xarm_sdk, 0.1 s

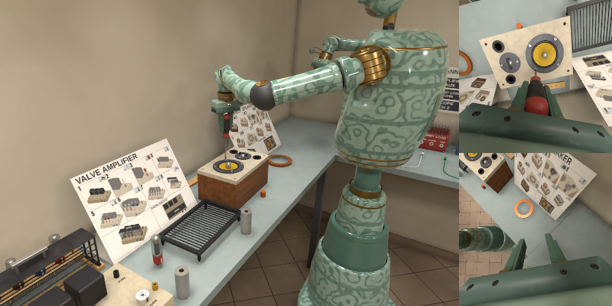R 404 -390 394, 24 38 -89, 83 -55 -1, 40. L 536 251 291, 1 0 -100, 41 91 0, 29. Base. Camera -181 1318 735, 50 -77 -40, -84 -55 0
right.set_servo_cartesian([403.9, -390.5, 393.7, -179.3, -26.5, 56.0])
right.set_gripper_position(306)
left.set_servo_cartesian([536.0, 251.2, 291.0, 179.8, 0.5, 155.7])
left.set_gripper_position(222)
base.move(0.0, 0.0, 0.0)

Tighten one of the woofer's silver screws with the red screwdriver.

right.set_servo_cartesian([404.3, -390.2, 393.7, -179.3, -26.5, 56.0])
left.set_servo_cartesian([536.0, 252.0, 288.6, 179.8, 0.4, 141.7])
left.set_gripper_position(4)
base.move(0.0, 0.1, 0.0)
